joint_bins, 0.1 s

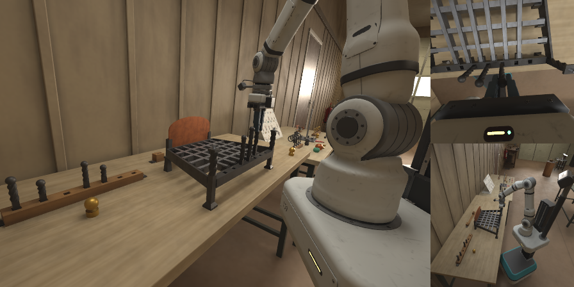R joints 68 9 128 -1 43 -32, 200 -353 205, -1 0 -100, -57 -82 1, 18. Torso joints 511. Base. Camera 339 382 329, 2 -97 -26, -100 -4 7

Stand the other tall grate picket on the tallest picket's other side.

128 129 128 128 127 128 0 128 128 128 128
